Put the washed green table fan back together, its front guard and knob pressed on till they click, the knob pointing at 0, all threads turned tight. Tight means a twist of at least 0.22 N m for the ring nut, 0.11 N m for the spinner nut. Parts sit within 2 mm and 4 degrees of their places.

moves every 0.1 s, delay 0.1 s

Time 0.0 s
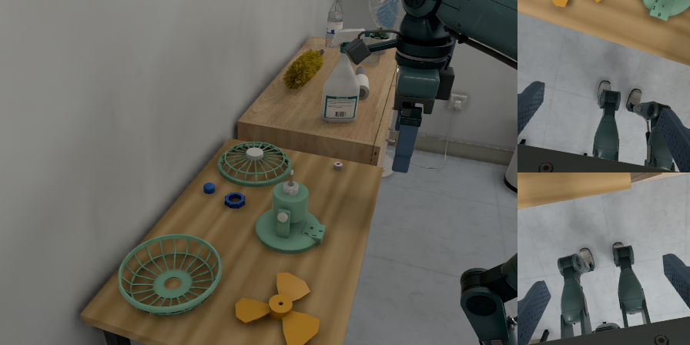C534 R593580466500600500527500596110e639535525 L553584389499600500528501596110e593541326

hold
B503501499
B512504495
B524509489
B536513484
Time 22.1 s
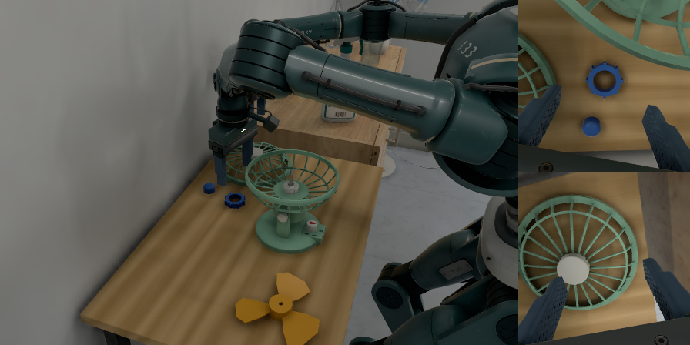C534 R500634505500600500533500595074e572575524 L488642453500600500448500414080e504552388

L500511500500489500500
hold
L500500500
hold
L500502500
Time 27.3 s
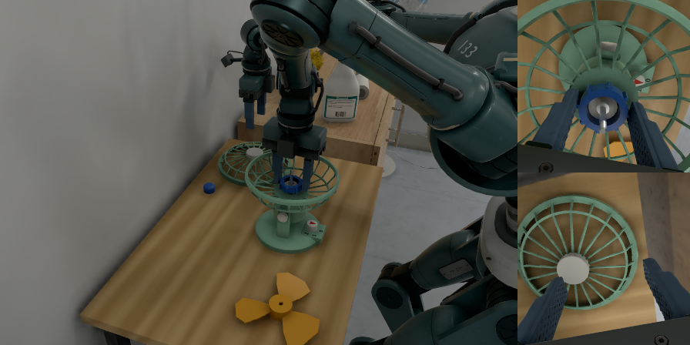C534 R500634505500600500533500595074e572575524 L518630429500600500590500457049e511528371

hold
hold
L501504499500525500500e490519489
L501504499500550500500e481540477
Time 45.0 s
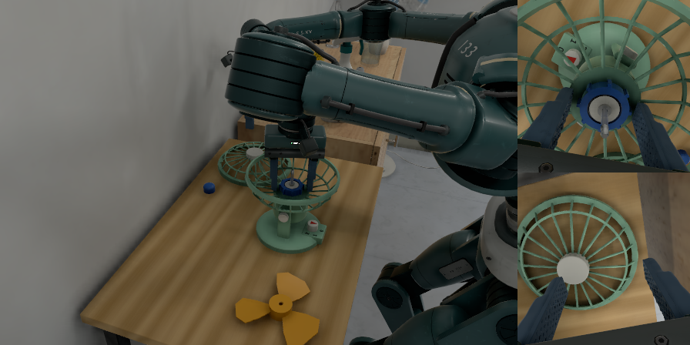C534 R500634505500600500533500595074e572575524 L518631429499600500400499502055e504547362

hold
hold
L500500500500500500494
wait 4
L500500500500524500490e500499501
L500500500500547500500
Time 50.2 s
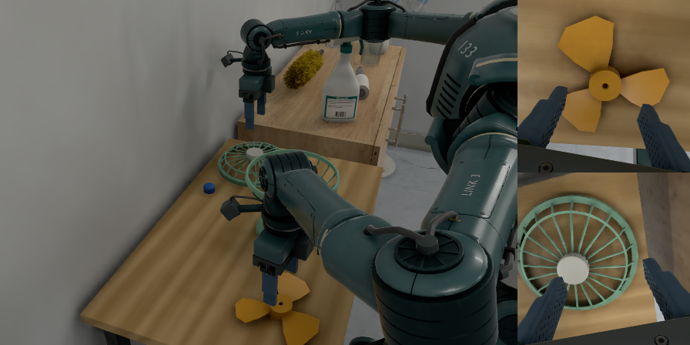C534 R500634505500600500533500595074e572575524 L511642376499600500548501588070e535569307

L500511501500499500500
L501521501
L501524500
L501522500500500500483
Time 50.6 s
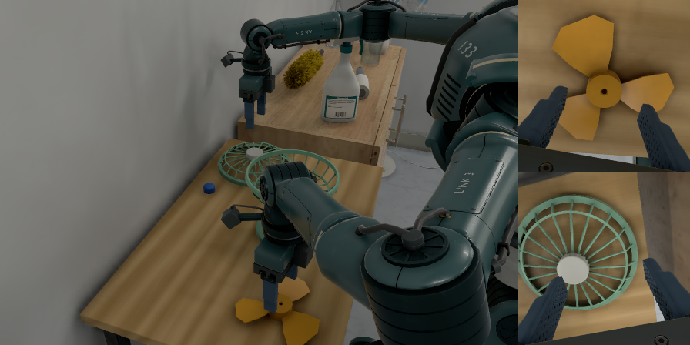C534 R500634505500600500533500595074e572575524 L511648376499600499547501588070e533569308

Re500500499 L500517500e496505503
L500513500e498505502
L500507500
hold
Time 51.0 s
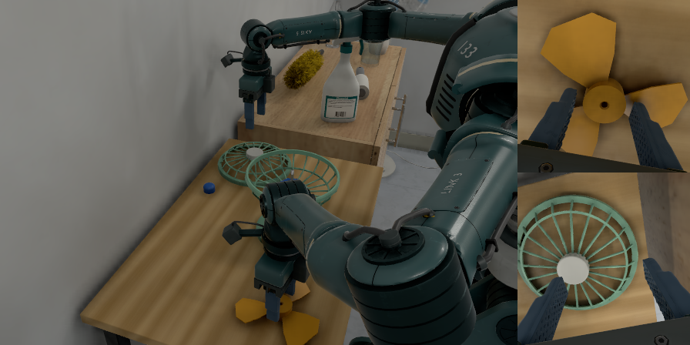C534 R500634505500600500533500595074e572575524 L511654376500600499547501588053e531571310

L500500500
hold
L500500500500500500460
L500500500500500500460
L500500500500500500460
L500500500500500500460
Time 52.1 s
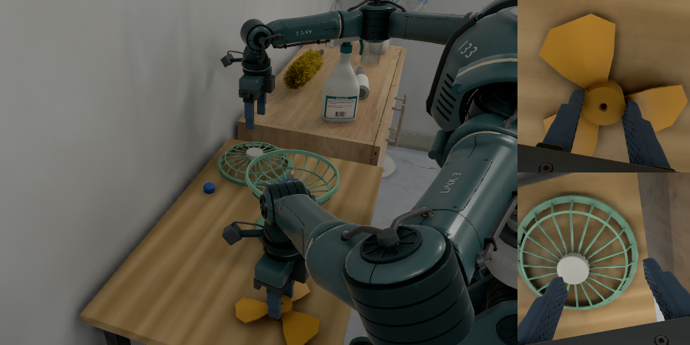C534 R500634505500600500533500595074e572575524 L511655376499600500547501588039e531571310

L500456502
L500445504
L501441508500500500500
L501440512
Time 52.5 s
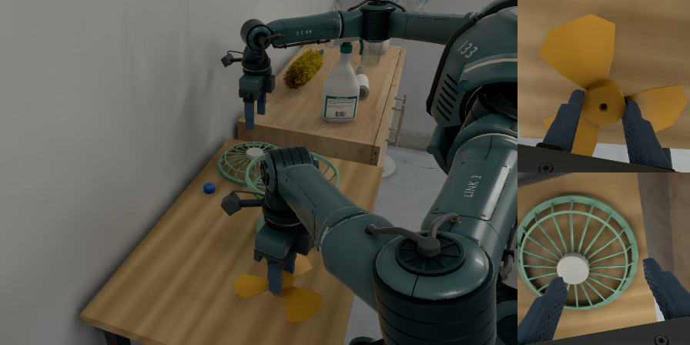C534 R500634505500600500533500595074e572575524 L511637377499600500547501588039e535569307

L502442517
L503443523
L504448531e471473526
L505456540e467468534
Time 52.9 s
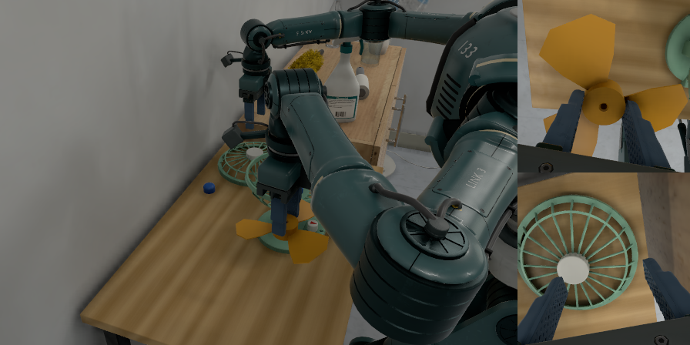C534 R500634505500600500533500595074e572575524 L512615382499600500547501588039e530565311

L505469549e465466543
L507484555e466471550
L507501557e470478553
L507513558e473485556
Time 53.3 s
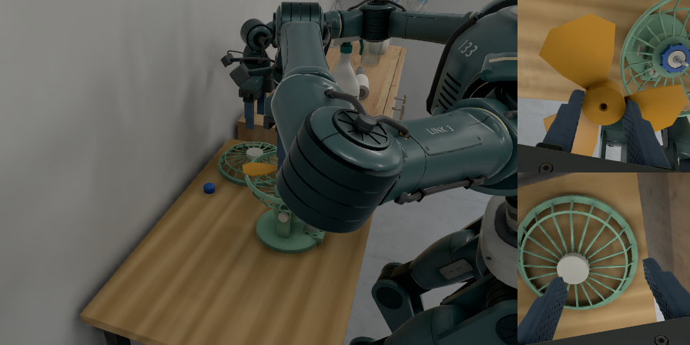C534 R500634505500600500533500595074e572575524 L514599400499600499547501588039e516551329

L507524551e478495551
L506530542e483503544
L504529528e489507530
L501522515e494507516
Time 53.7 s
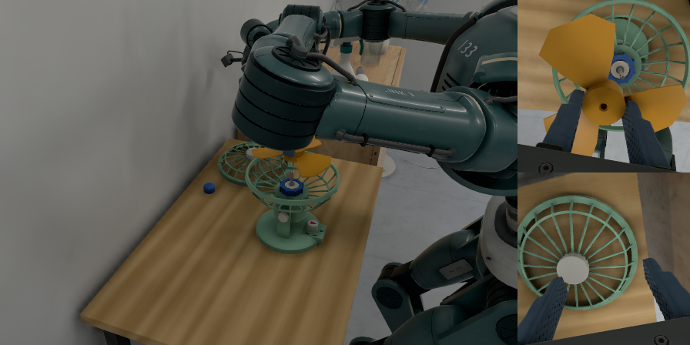C534 R500634505500600500533500595074e572575524 L518607425499600499547501588039e506547351

L500512505
L500505501
hold
hold
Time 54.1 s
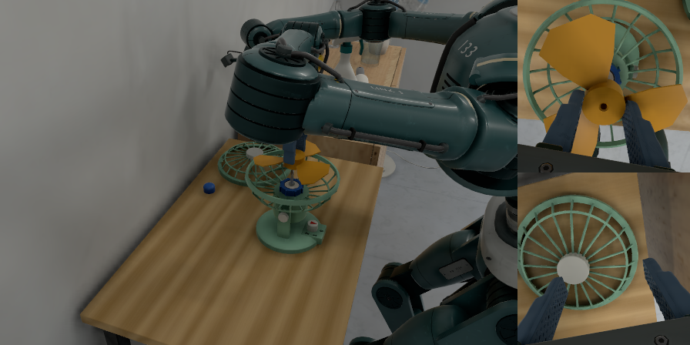C534 R500634504500600500533500595074e572575524 L518613429499600500547501588039e504549356

L499505500
L499510499
L499511499
L500510500
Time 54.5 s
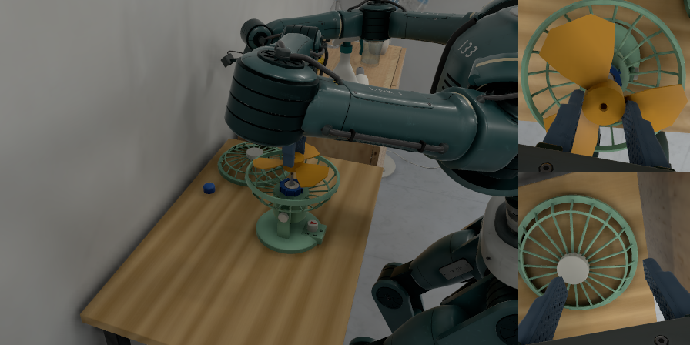C534 R500634505500600500533500595074e572575524 L518614429499600500547501588039e504551356

L500510500
L500510500
L500509500
L500509500
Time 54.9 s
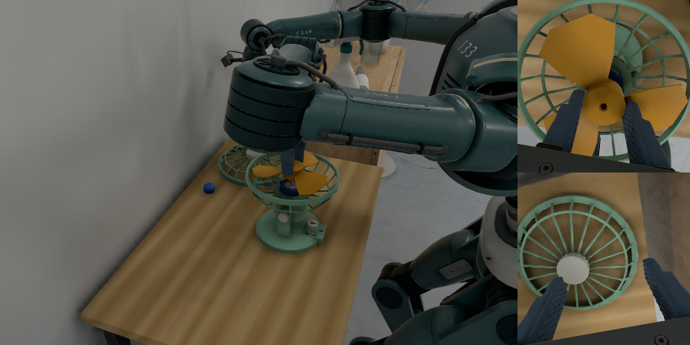C534 R500634505500600500533500595074e572575524 L518619429499600500547501588039e503553356

L500509500
L500509500
L500506500
hold
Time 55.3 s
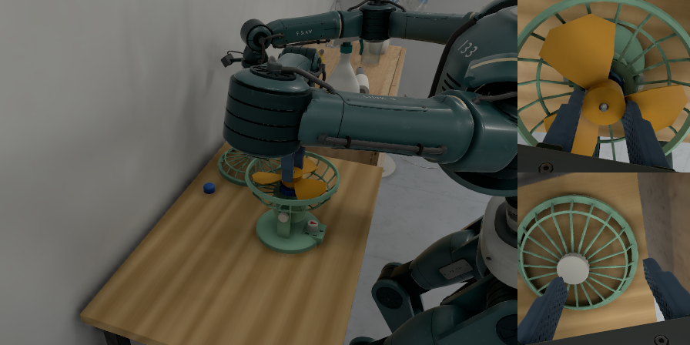C534 R500634505500600500533500595074e572575524 L518623429499600500547500588039e503555357

hold
hold
L500499500500500500513
hold
hold
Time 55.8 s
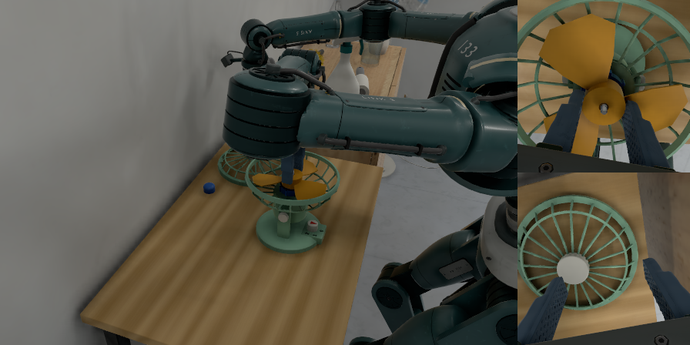C534 R500634505500600500533500595074e572575524 L518624429499600500547501588041e503555357

hold
L500493500
L500480500
L496474503500500500506
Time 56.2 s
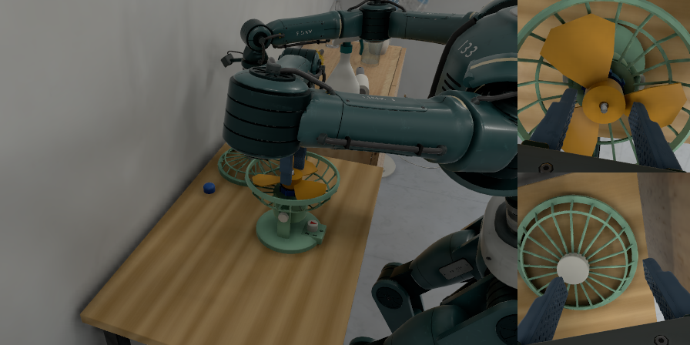C534 R500634505500600500533500595074e572575524 L518622429499600500547500588052e503554357

L488477510500499500500e502486506
L476485519499498499500
L465492529500497500500
L456500536500497500500
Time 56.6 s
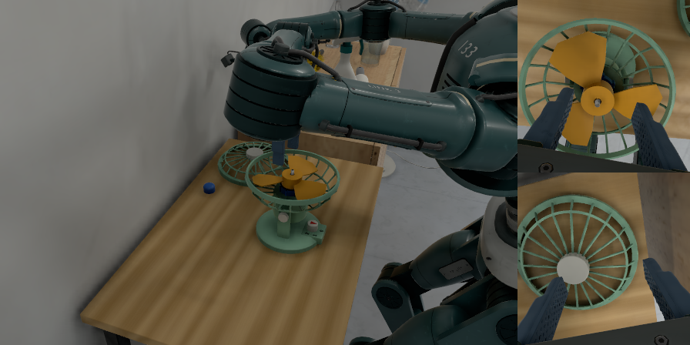C534 R500634504500600500533500595074e572575524 L512613433499600500546501589058e503550359

L453508538500497500500
L453515538500497501500
L455521537501497501500
L457529535501497501500e501519544
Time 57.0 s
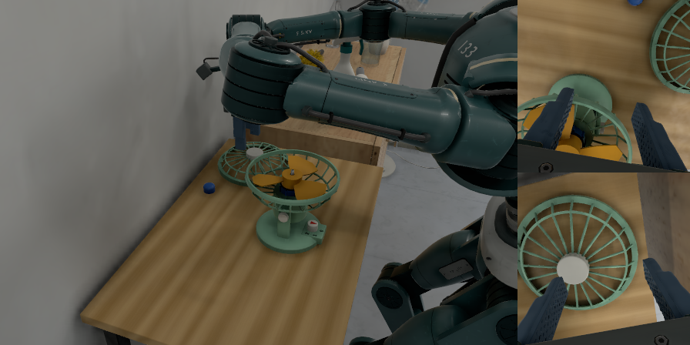C534 R500634505500600500533500595074e572575524 L496614447500600499542501591058e501553375

L461537531501497501500e504522541
L467544526501497501500
L475550519500497502500
L484547512500497502500
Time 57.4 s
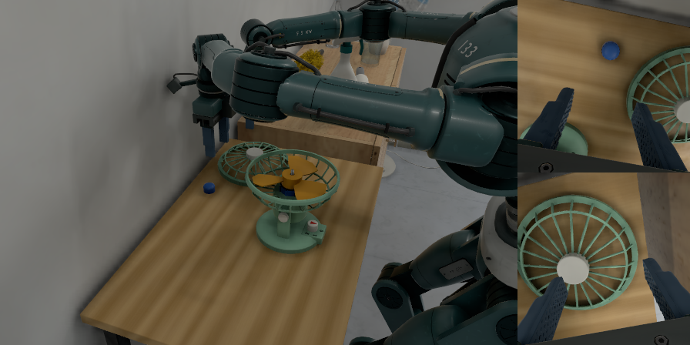C534 R500634505500600500533500595074e572575524 L477630462500600500537500593058e503563393

L493535506
L497521502501499501500
hold
L500503500
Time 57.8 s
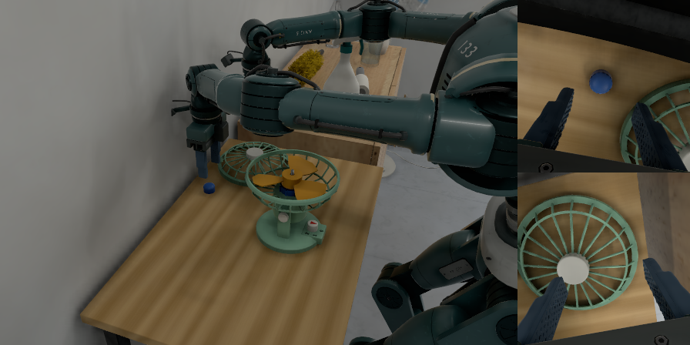C534 R500634505500600500533500595074e572575524 L473644465499600500535501594058e505573400

hold
hold
L499510498
L498520497
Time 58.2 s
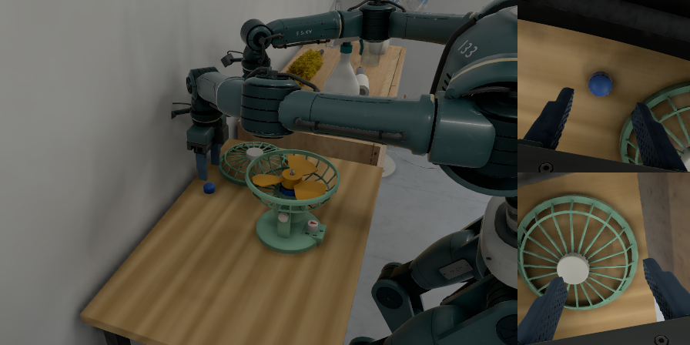C534 R500634505500600500533500595074e572575524 L473646466499600500534500594058e505573400

L498524498
L499521499500500500483
L500517500
L500512500
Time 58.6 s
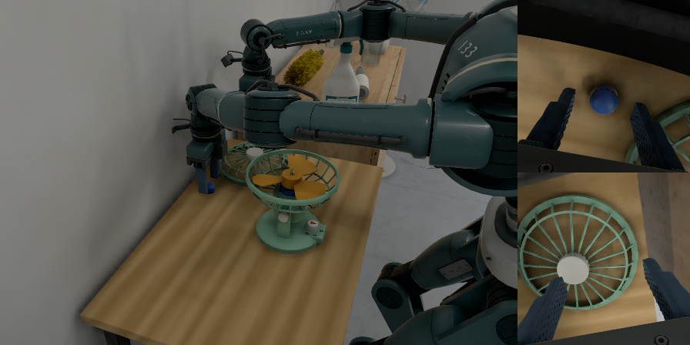C534 R500634505500600500533500595074e572575524 L472655465499600500534500594050e506578401

L500507500
hold
hold
hold
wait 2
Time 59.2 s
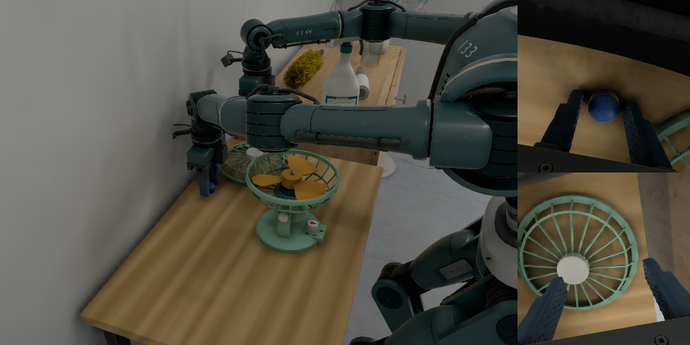C534 R500634505500600500533500595074e572575524 L472658465499600500534500594041e507580402

L500500500500500500460
hold
hold
hold
hold
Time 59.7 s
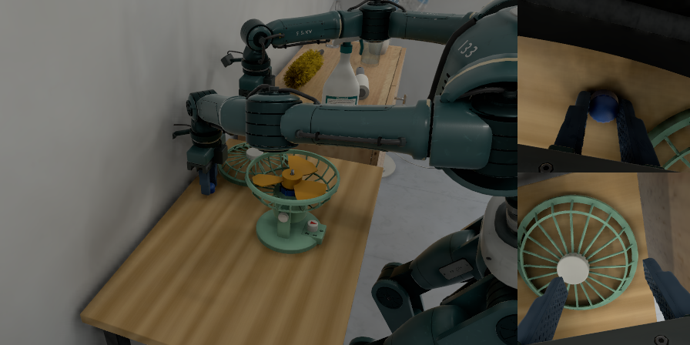C534 R500634505500600500533500595074e572575524 L472658465499600500534500594027e507580402

hold
L501492499500495500500
L503479498500487500500
L507466494500474500500
L513458490500458499500
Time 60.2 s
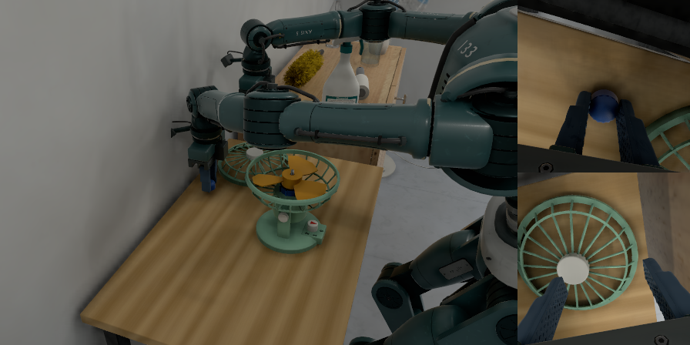C534 R500634505500600500533500595074e572575524 L472654464499600500526500597026e506578400

L518454486500449499500
L521453484500445499500e494462472
L522454483500444499500e497463473
L523455482499444499500
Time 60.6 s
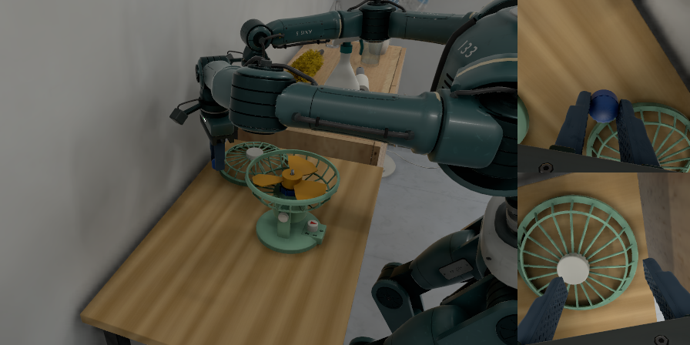C534 R500634505500600500533500595074e572575524 L478637460499600501467499595026e502563389

L524456481499445499500
L525457480500445499500
L526458480500444499500
L528459479500444499500
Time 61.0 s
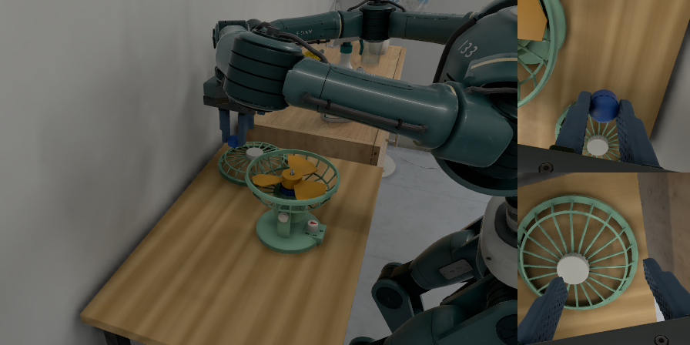C534 R500634505500600500533500595074e572575524 L490616451499600500405499531026e502550377

L530461477499445499500e511469476
L532464475499445499500e514468475
L532472475500447499500
L532485475500452499500
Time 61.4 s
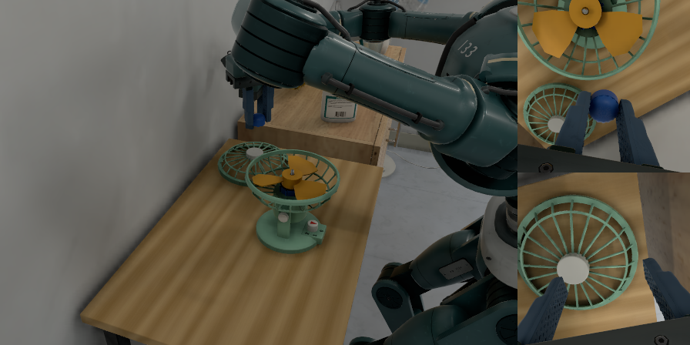C534 R500634505500600500533500595074e572575524 L503599441499600500413499451026e507537366

L529501478499455499500
L523519482499456499500
L515533488499456500500e501499495
L509542492500453500500e499501503
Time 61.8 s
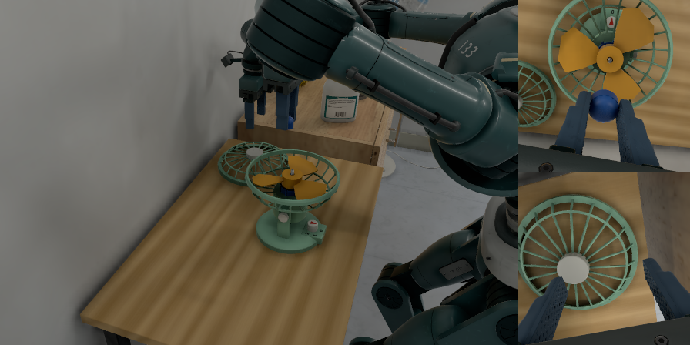C534 R500634504500600500533500595074e572575524 L514597432499600500456500410026e510532357

L505539496500459500500
L503529498500470500500
L501515500500483500500
L500506500
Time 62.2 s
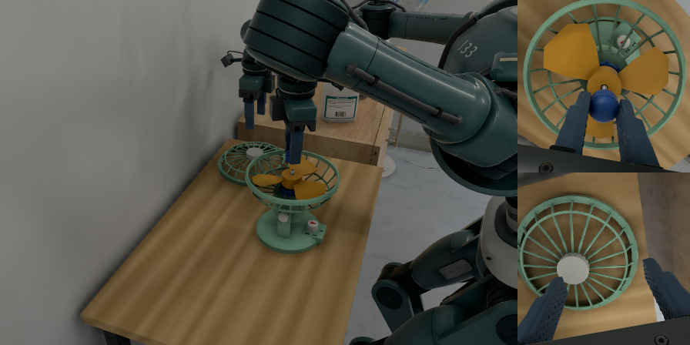C534 R500634505500600500533500595074e572575524 L517614429499600500520500402026e509533359

L499501500500498500500
hold
L500500500
L501503500
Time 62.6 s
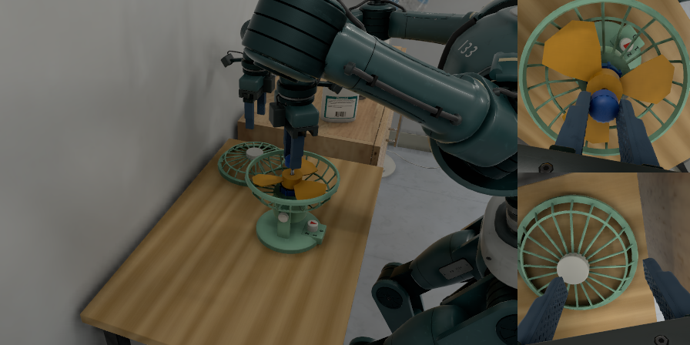C534 R500634505500600500533500595074e572575524 L517616429499600500527500404026e509534360

L501508500
L501511499
L500511499
L500508500
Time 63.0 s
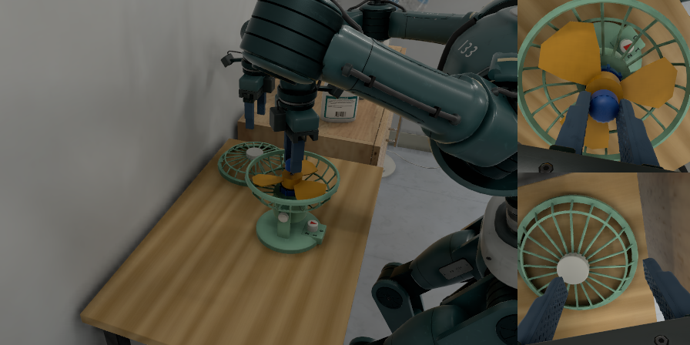C534 R500634505500600500533500595074e572575524 L518618429499600500526500404026e509535360

L500505500
hold
hold
hold
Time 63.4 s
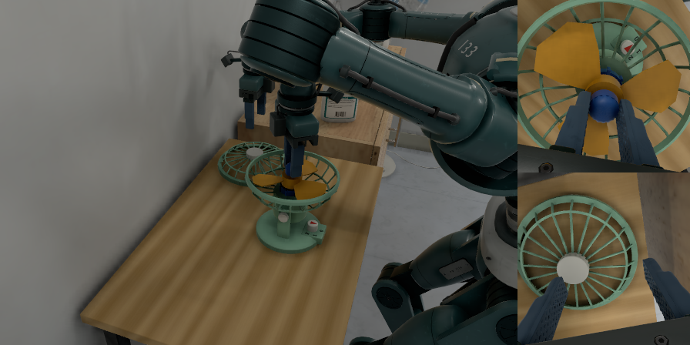C534 R500634505500600500533500595074e572575524 L518621429499600500526500404026e508536361

hold
L499501500500523500500
L499501500500546500500e498506500
L499501500500555500500
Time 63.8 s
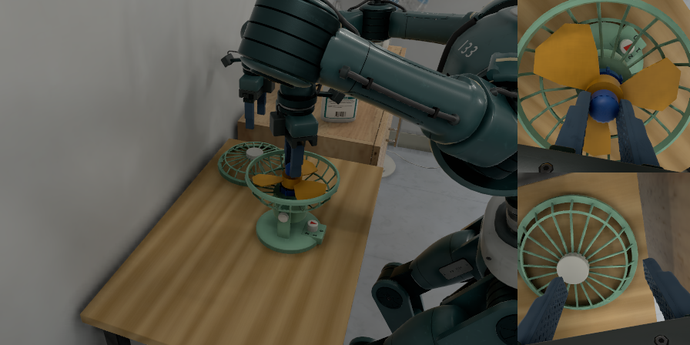C534 R500634505500600500533500595074e572575524 L518621429499600500514500401026e508537361

L499501500500556500500
L499501501500556500500
L500501501500557500500e497507500
L500501501500556500500
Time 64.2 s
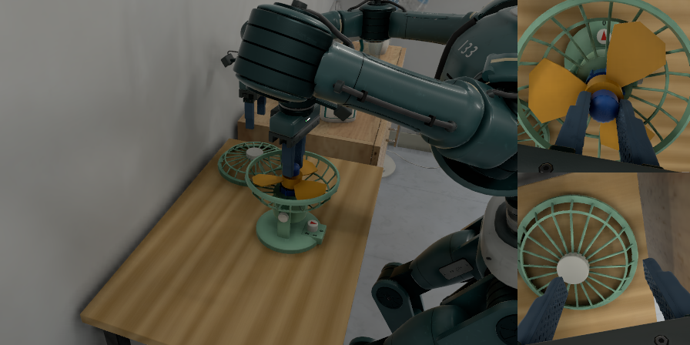C534 R500634504500600500533500595074e572575524 L518621429499600500437499422026e506540360

L500501501500556500500
L500501501500556500500e498507499
L501501502500557500500
L501501502500557500500e498505500
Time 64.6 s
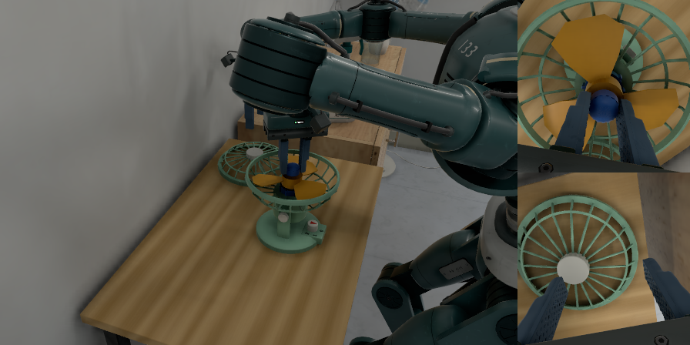C534 R500634504500600500533500595074e572575524 L518621429499600500400499493026e505543359

L501501501500557499500
L501501501500556499500
L502501501500556499500e499504500
L502501501500556499500
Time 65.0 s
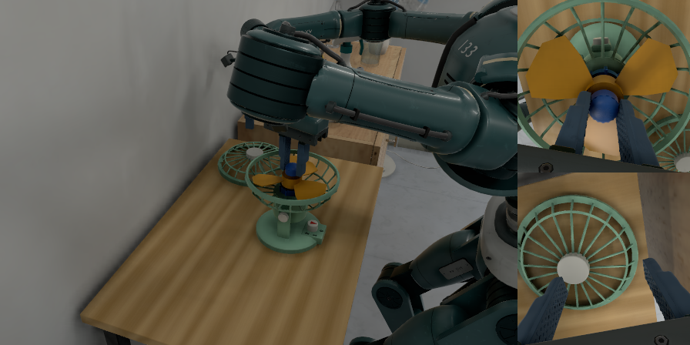C534 R500634504500600500533500595074e572575524 L518621429498600500427499568026e505546358

L502501501500556499500
L502501500500557499500
L502501500500557499500e499504500
L503501500499557499500
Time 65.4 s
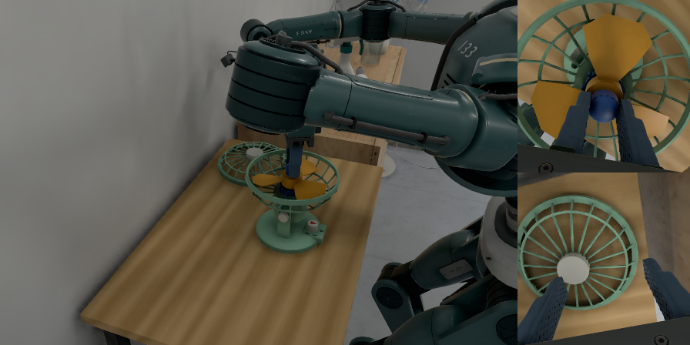C534 R500634504500600500533500595074e572575524 L518621429498600500490500599026e504548357

L503501500500557500500
L502501499500556499500e499506498
L502501499499557499500
L502501499499558500500e499503500
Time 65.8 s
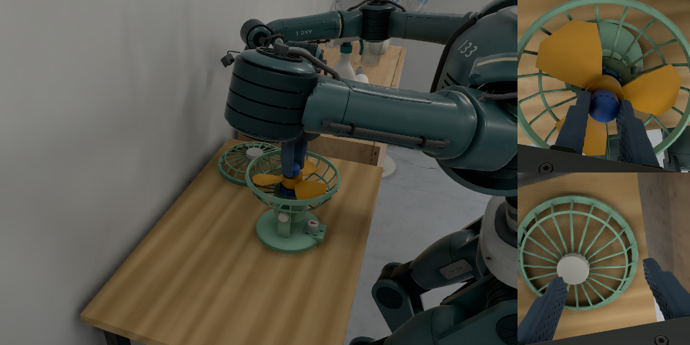C534 R500634505500600500533500595074e572575524 L518621429498600501566501575026e504550357

L502501499500553500500
L501501499499534500500
L501501499499509500521
L501501500500478500500
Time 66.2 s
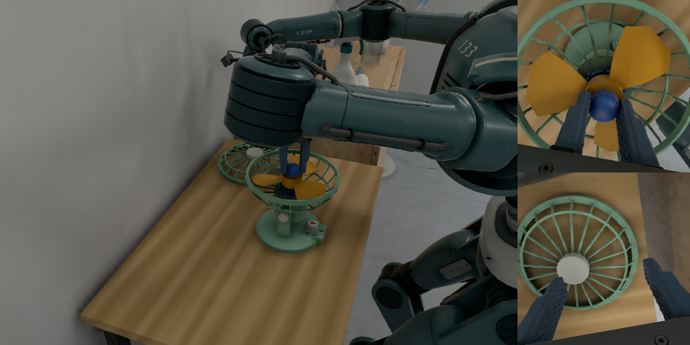C534 R500634505500600500533500595074e572575524 L518621429499600500600501505026e503551357

L500500501500453500500e501495502
L499500501500443500500
L499499501500441500500
L500500500500439500500e501495501
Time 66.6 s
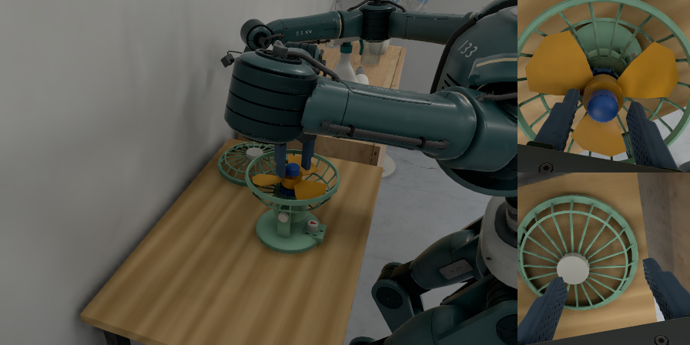C534 R500634505500600500533500595074e572575524 L518621429499600500583501556047e504550357

L500500500500439500500
L500500500500440500500e502493502
L500500499500440500500
L500500500500440500500
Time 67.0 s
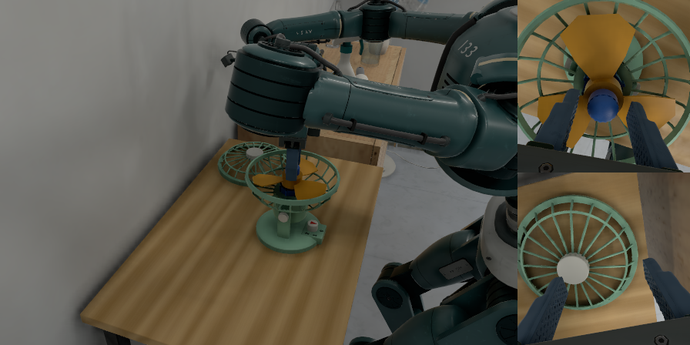C534 R500634505500600500533500595074e572575524 L518621429499600500507500600047e504548358

L500500500500440500500e501495501
L500500500500441500500
L500500500500440500500e502492502
L500500500500440500500
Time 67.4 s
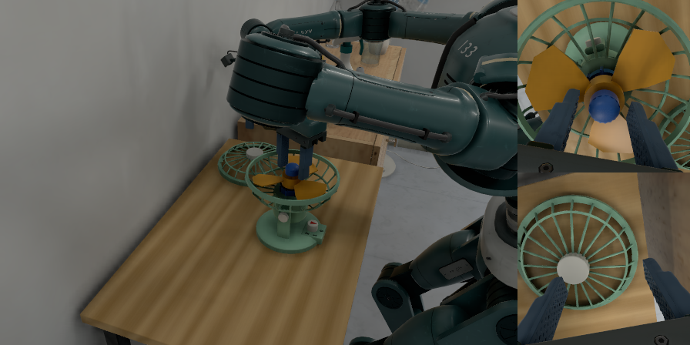C534 R500634505500600500533500595074e572575524 L518621429499600500435499576047e505546358

L500500500500440500500
L500500500500440500500e503491502
L500500500500440500500
L500499500500440500500
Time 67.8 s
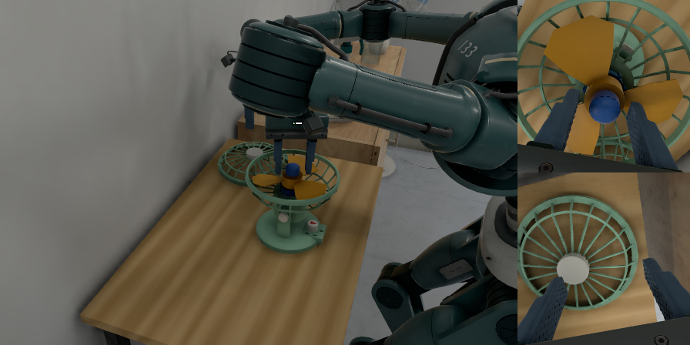C534 R500634505500600500533500595074e572575524 L518621429499600500401499487047e506543359

L500500500500440500500
L500500500500439500500e503491504
L500500500500440500500
L500500500500440500500
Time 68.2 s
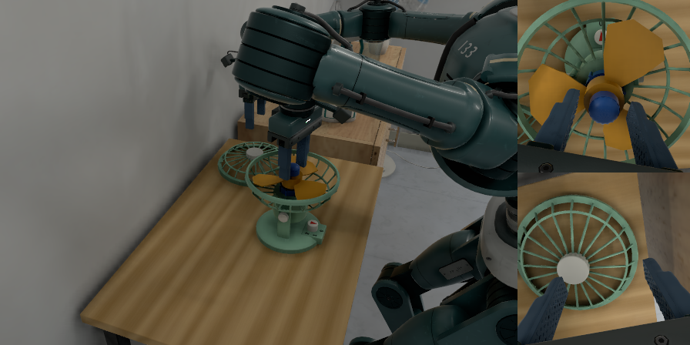C534 R500634505500600500533500595074e572575524 L518621429499600500439500421047e507539360

L500500500500439500500
L500500500499440500500e504489505
L500500500500440500500
L500499500500439500500
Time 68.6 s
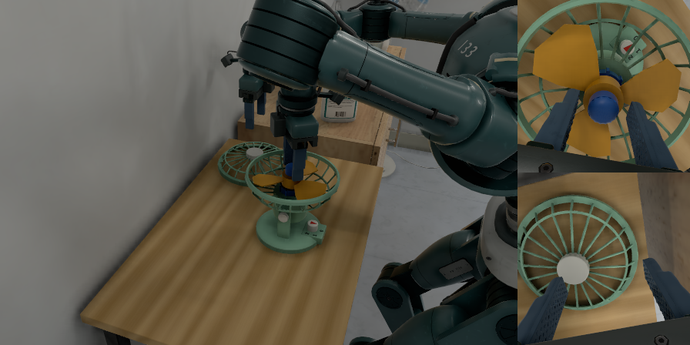C534 R500634505500600500533500595074e572575524 L518621429499600500533500406047e508536361

L500500500500444500475e505489505
L499500500500465500500
L500500501500487500500
L500500500
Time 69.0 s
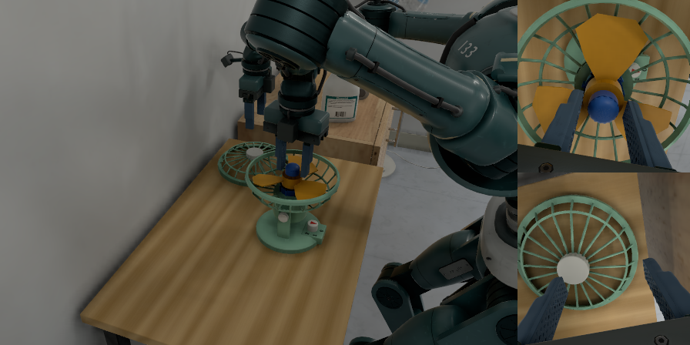C534 R500634505500600500533500595074e572575524 L518621429499600500589501454036e510532363

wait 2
L500500500500501500495
hold
L500500500500500500500
hold
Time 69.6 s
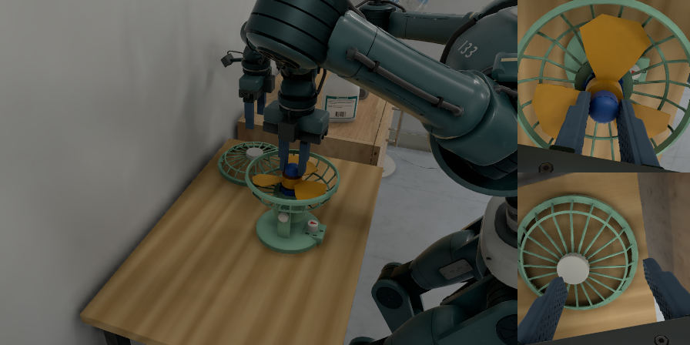C534 R500634505500600500533500595074e572575524 L518621429499600500589501455027e510532363

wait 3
L500500500500525500500
L500500500500549500500
L500500500500559500500e495511495
L500500500500559500500
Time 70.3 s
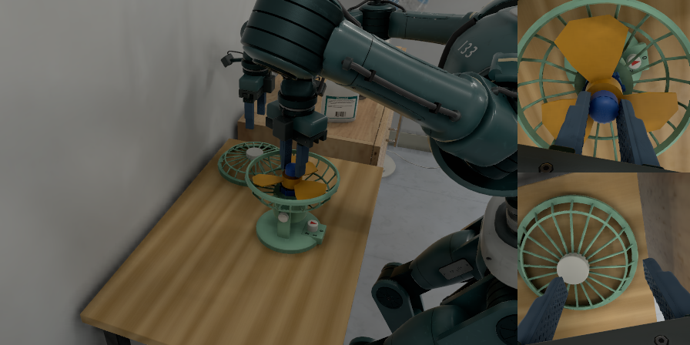C534 R500634505500600500533500595074e572575524 L518621429499600500560501420027e509534362

L500501500500560500500e497508498
L500501500500560500500
L500501500500559500500
L500501500500560500500
